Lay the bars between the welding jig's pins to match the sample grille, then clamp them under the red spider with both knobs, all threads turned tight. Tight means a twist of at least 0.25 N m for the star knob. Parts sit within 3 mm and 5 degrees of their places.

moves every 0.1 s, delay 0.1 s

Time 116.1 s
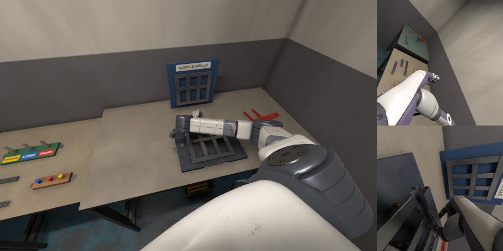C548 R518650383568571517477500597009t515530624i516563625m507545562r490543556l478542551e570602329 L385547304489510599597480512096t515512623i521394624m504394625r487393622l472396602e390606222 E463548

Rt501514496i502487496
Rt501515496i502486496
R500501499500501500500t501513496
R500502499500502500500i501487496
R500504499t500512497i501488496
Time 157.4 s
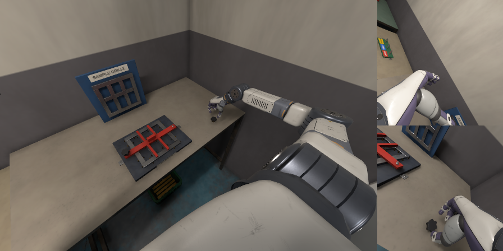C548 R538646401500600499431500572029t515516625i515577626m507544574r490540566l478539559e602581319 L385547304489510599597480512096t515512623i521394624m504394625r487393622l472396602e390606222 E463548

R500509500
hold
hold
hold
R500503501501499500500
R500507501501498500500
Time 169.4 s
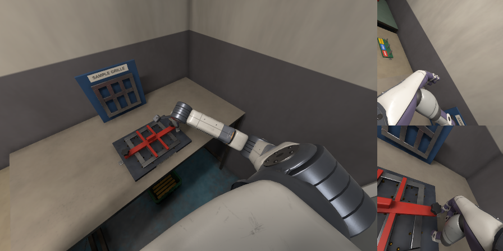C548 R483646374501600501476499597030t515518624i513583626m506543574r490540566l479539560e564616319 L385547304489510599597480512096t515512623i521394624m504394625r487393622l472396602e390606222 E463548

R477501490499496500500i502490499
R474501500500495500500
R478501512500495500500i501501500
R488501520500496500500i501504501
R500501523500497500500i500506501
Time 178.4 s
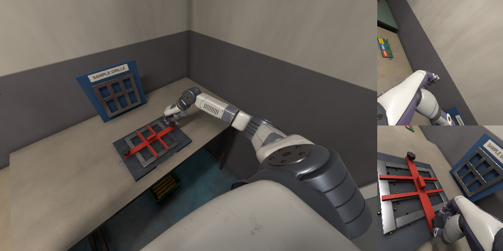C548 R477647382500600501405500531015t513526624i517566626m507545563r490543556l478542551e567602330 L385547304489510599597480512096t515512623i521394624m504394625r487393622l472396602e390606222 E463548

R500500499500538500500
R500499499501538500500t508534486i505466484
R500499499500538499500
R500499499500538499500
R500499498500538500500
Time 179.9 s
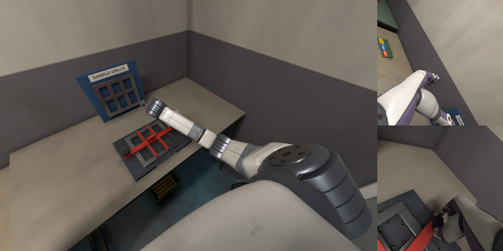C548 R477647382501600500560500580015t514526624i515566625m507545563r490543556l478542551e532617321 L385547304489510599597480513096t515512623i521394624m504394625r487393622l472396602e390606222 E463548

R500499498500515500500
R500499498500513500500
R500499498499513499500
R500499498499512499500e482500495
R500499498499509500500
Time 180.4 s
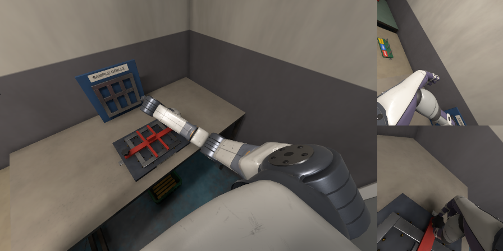C548 R477647382501600499576500565015t512526624i515566625m507545563r490543556l478542551e525616320 L385547304489510599597480513096t515512623i521394624m504394625r487393622l472396602e390606222 E463548

R500499497500504500500
hold
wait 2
R500499499500500500500t510535486
hold
hold
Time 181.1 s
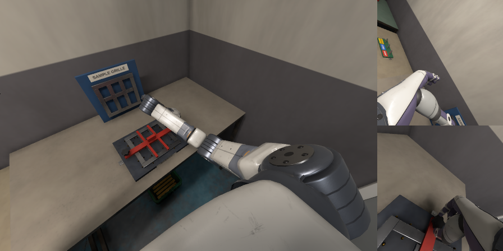C548 R477647382501600500577500563015t512526624i515566625m507545563r490543556l478542551e524616320 L385547304489510599597480512096t515512623i521394624m504394625r487393622l472396602e390606222 E463548

hold
R500500500500500500500
hold
Rt512535486
hold
Rt508525492i504475491
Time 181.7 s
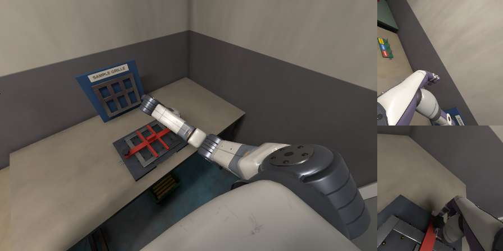C548 R476647383500600500577500564016t512525624i515566625m507545563r490543556l478542551e524616320 L385547304489510599597480512096t515512623i521394624m504394625r487393622l472396602e390606222 E463548

Rt502508498i501493498
Rt500499500i500501500
Rt500497500i500503500
Rt501495500i500505500m500500501r500500501
Rt502491500i500511500m500499505r500499502l500499501
Rt503493500i500508500m500499506r500498506l501498505
Rt502497500i500504500m500500506r500499504l500499504
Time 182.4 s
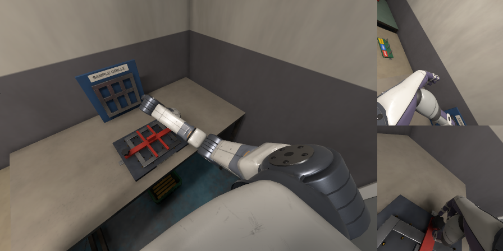C548 R476647383500600500577500563029t513516624i515577626m507544567r490542558l478540552e523616320 L385547304489510599597480512096t515512623i521394624m504394625r487393622l472396602e390606222 E463548

Rm500500506r501497505l500499503
Rt501501500m500499505r500498504l501498503
hold
Rr500500502l501499503
Rm500500501r500501501
Rt500501500i500498500r500501502l500501502
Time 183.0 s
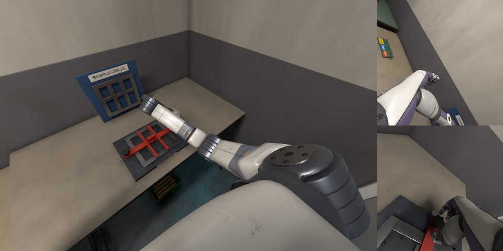C548 R476647383500600500577500563028t515517624i515577626m507543574r490539565l479538558e523616320 L385547304489510599597480512096t515512623i521394624m504394625r487393622l472396602e390606222 E463548

R500499499499488499500t500503500i500496499r500501501
R500499498499466499500t501510499i501490498m500500498r500501499l500501499
R501500498500449500500t500503500i500496500m499500500r500501500l500501500
R502500498500443501500t501508499i501492499m500500498r500500498l500501498e563502503
R501500499500441501500t500496501i500504501m500500501r500500501l500500501
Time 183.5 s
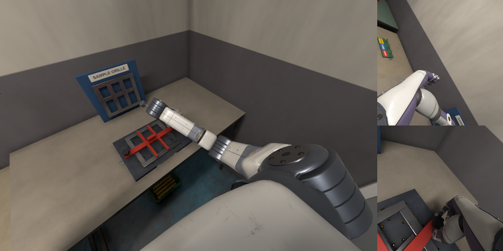C548 R477647382501600500531500595020t516523624i515571625m506543573r490541565l478539559e540619320 L385547304490510599597480512096t515512623i521394624m504394625r487393622l472396602e390606222 E463548

R500500500500440500500i500504501
R498500499500454501500t498496501i500505501m500500502
R499499499500477501500t499498500i500502500
hold
Rt500503500i500497500
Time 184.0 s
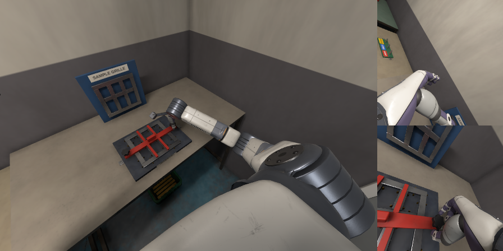C548 R476647382501600501469500595026t515519624i515575626m506543574r490541566l478539559e557615322 L385547304489510599597480512096t515512623i521394624m504394625r487393622l472396602e390606222 E463548

Rt500506500i500495500
Ri500495500
Rt500505500i500494500
Rt500504500i500494500
Rt500504500i500499500
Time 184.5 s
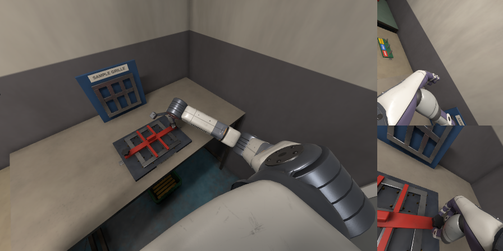C548 R476647382501600501470500595016t515525625i515570626m506543574r490541566l478539559e557615322 L385547304489510599597480512096t515512623i521394624m504394625r487393622l472396602e390606222 E463548

R500500500t501506498i501491498m500500499
Rt502519494i503479493m500500497r500500498l501500498
Rt503531488i505467487r500500497
Rt503533486i505465485m500500497l501501497
Rm500500497r500500497
Rt503533487m500500497r500500497l501500498
Ri504466485m500500497l500500498
Rm500500497r500500497l500500498
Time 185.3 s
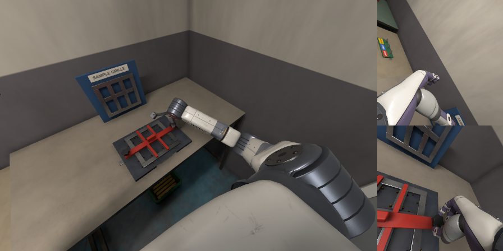C548 R477647382501600501470500595013t516528624i517568625m507544569r490540561l479540555e557615322 L385547304489510599597480512096t515512623i521394624m504394625r487393622l472396602e390606222 E463548

hold
Rt504533487m500500497r500501497l500501498
R501500500500508500500
R500500500500521500500m500500497r500501498l500501498
R500500500500532500500
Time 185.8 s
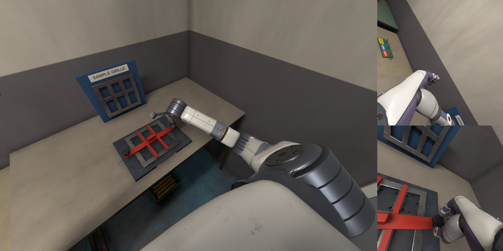C548 R476647382501600500481500598013t513528624i515568625m507544565r490541558l479541552e554616322 L385547304489510599597480512096t515512623i521394624m504394625r487393622l472396602e390606222 E463548

R501500500500536499500t507533487m500501498r499501498l500501498e466507498
R502500501500536499500
R503500500500536499500t513533487
R503499499500531499500t515533486i504467486m500501500r500501499
R503499499500522499500
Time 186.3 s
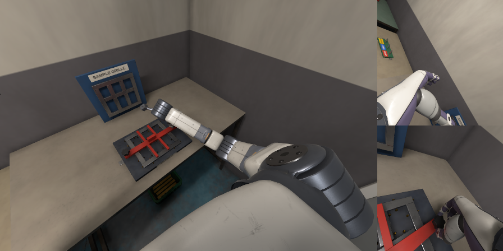C548 R476647382501600500537500593013t506528623i518567625m507545563r490542556l478542551e538619320 L385547304489510599597480513096t515512623i521394624m504394625r487393622l472396602e390606222 E463548

R503499499500516499500t518533486r500501500
R501499499500496500500
Rt521534486i503468486
hold
hold
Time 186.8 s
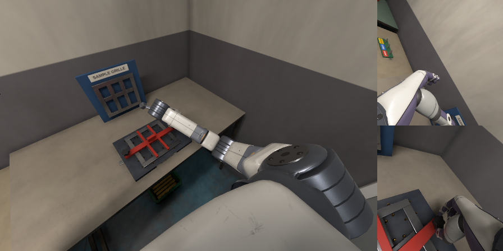C548 R476647382500600501538499592014t507527623i517567625m507545563r490543556l478542551e537619320 L385547304489510599597480512096t515512623i521394624m504394625r487393622l472396602e390606222 E463548

hold
R500500499500500500500t521535485i504469487
hold
hold
hold
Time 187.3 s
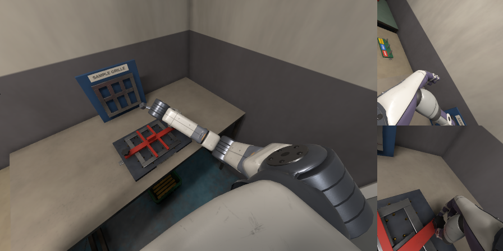C548 R476647382500600501537499593014t508527623i515567625m507545563r490543556l478542551e537619320 L385547304489510599597480512096t515512623i521394624m504394625r487393622l472396602e390606222 E463548

Rt514526492i503478493
Rt505508499i501493499
Rt500499500i500501500
Rt501497500i500503500
Rt501494500i499505500m500500501
R500500500t505489500i499510499m500499505r500499502l500499501
Rt506492501i500510500m500499506r500498506l501498505
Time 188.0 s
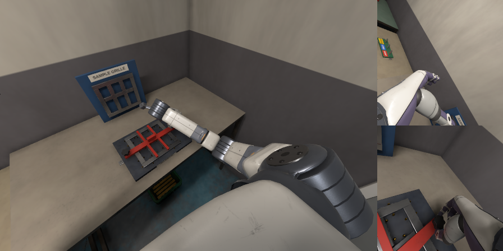C548 R476647382500600500538499592021t508522624i515572625m507545563r490543556l478542551e537619320 L385547304489510599597480512096t515512623i521394624m504394625r487393622l472396602e390606222 E463548

Rt505496501i500504500m500500506r500499504l501497505
R500498500t504500500i501499500m500500506r500497504l501498506
R500493499500501500500t502501500i500497500m500499505r500499505
R501485499i500498500l500500503
R502474500499500499500
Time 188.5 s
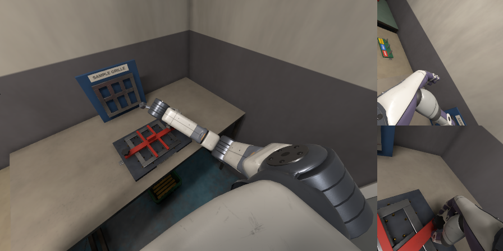C548 R476645382501600500539499592029t514517624i515577625m507544573r490540563l479539558e537618320 L385547304489510599597480512096t515512623i521394624m504394625r487393622l472396602e390606222 E463548

R504467503498500497500t500492500i500508500m500500501r500500502l500500501
R509463507496500492500t500487500i500513500r500500501
R513467510495500487500e485483516
R514474512495500487500e465501492
R514485509495500489500e461510481
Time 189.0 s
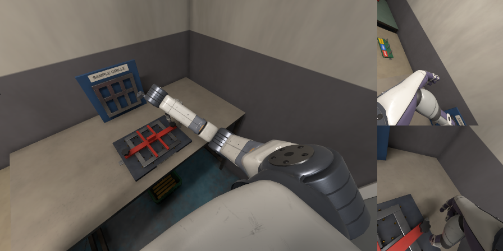C548 R480629385513599496539499592046t514505624i515589625m507543574r490540566l478539559e529613325 L385547304489510599597480513096t515512623i521394624m504394625r487393622l472396602e390606222 E463548

R515492505495500490500e469508483
R517490508496500489500e478499493
R520487512495500486500e476494497
R524485515493500484500e478490501
R525484515493500483500e484488506
